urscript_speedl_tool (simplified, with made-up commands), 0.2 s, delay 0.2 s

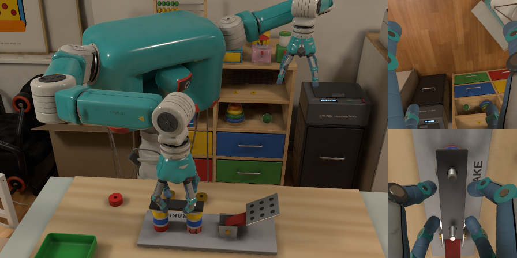R -45 586 708, -1 100 0, 78 0 63, 49, tips 0 -32 123, 31 0 123, 0 31 123, -30 0 123. L 311 502 1195, 0 100 0, -86 0 -52, 126, tips 0 73 123, 73 0 123, 0 -73 123, -73 0 123. Camera 684, -1 50 87, 100 2 0

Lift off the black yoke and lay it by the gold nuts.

right: speedl(in_tool([0.000, 0.000, 0.000, 0.00, 0.00, 0.00]), a=5)
right: rq_move(206)
right: set_thumb([0.000, 0.057, -0.024])
right: set_index([-0.077, 0.000, -0.032])
right: set_middle([0.000, -0.076, -0.029])
right: set_ring([0.072, 0.000, -0.027])
left: speedl(in_tool([0.000, 0.000, 0.000, 0.00, 0.00, 0.00]), a=5)
left: rq_move(0)
left: set_thumb([0.000, 0.000, 0.000])
left: set_index([0.000, 0.000, 0.000])
left: set_middle([0.000, 0.000, 0.000])
left: set_ring([0.000, 0.000, 0.000])
